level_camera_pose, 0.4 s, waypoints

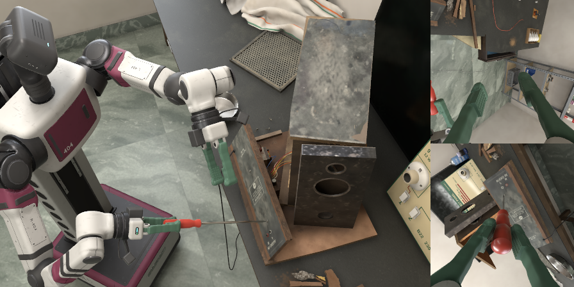R -199 1148 572, 89 40 19, -43 63 65, 21. L -55 933 574, 23 64 -73, 50 -72 -48, 48. Camera 1349, -6 81 58, 100 8 0
R450787393589540519457563565021 L486733394523564427550428452048

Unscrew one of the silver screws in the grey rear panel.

R450786393589542518485488598000
